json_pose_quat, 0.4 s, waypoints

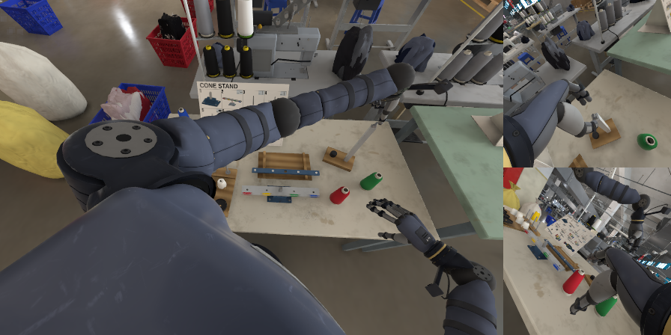R 495 -153 166, 11 59 -80, 20 78 60, 96, tips 15 -12 123, 21 106 124, 4 106 125, -13 107 122, -28 104 102. L 770 45 313, 8 -25 -97, -96 -29 0, 41, tips 15 -18 124, 23 -74 126, 6 -74 125, -10 -40 66, -21 -39 59. Base. Head 44 60. Camera 98 46 778, 36 35 -87, 70 -72 0
{"right": {"position": [0.495, -0.153, 0.166], "rotation": [0.022, 0.112, 0.942, 0.316], "gripper": 0.096, "thumb": [0.015, -0.012, 0.123], "index": [0.021, 0.106, 0.124], "middle": [0.004, 0.106, 0.125], "ring": [-0.013, 0.107, 0.122], "little": [-0.028, 0.104, 0.102]}, "left": {"position": [0.770, 0.045, 0.313], "rotation": [0.077, 0.797, -0.590, 0.106], "gripper": 0.041, "thumb": [0.015, -0.018, 0.124], "index": [0.023, -0.074, 0.126], "middle": [0.006, -0.074, 0.125], "ring": [-0.010, -0.040, 0.066], "little": [-0.021, -0.039, 0.059]}, "base": [0.000, 0.000, 0.000], "head": [0.769, 1.048]}

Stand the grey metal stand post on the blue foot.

{"right": {"position": [0.495, -0.154, 0.166]}, "left": {"position": [0.770, 0.045, 0.308], "gripper": 0.037, "thumb": [0.015, -0.021, 0.124], "index": [0.023, -0.072, 0.125]}, "head": [0.767, 1.047]}
